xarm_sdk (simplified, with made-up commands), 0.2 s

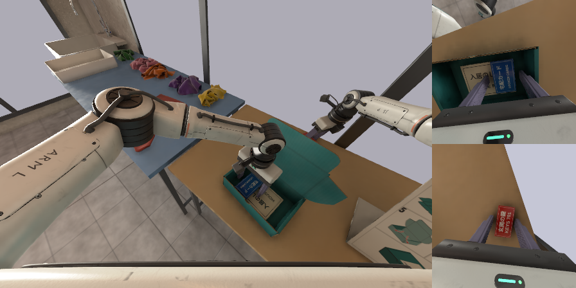R 617 -455 17, 19 7 -98, 35 -94 0, 61. L 381 -128 26, 0 0 -100, 77 64 0, 86. Base. Head 0 50. Camera 147 0 544, 64 0 -77, 0 -100 0
right.set_servo_cartesian([616.6, -454.7, 17.3, 179.8, -11.7, 20.4])
right.set_gripper_position(404)
left.set_servo_cartesian([381.5, -127.6, 26.3, 179.8, -0.2, 129.7])
left.set_gripper_position(573)
base.move(0.0, 0.0, 0.0)
head.move(0.0, 50.0)

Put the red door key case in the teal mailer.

right.set_servo_cartesian([616.6, -454.8, 17.2, 179.9, -11.7, 20.4])
right.set_gripper_position(255)
left.set_servo_cartesian([381.6, -127.5, 26.4, 179.9, -0.1, 129.7])
base.move(-0.1, 0.0, 0.0)
head.move(0.2, 50.0)
